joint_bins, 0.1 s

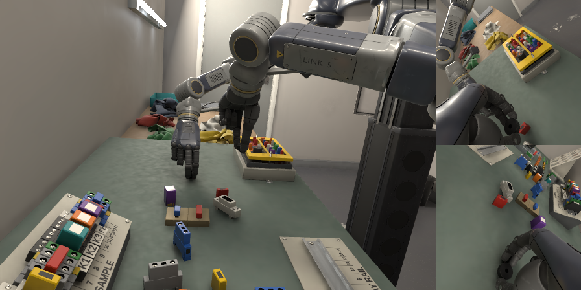R joints 24 65 -99 72 99 -49 -53, 470 14 867, -1 0 -100, -1 100 0, 26, tips 16 29 123, 23 70 125, 6 69 124, -10 40 65, -21 39 59. L joints 73 71 -89 109 103 -76 -57, 364 191 1003, -1 0 -100, 0 100 0, 17, tips 15 -30 124, 24 -62 126, 5 -61 125, -10 -43 56, -22 -42 51. Torso joints 648. Base. Camera 470 817 1179, -8 -96 -28, -99 6 8

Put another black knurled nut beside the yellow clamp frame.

128 128 128 128 128 128 128 88 128 128 128 128 128 128 128 128 128 128 128 128 128 128 128 128 128 128 128 128 128 128 6 128 128 128 128 128 128 128 128 128 128 128 128 128 128 128 128 128 128 128
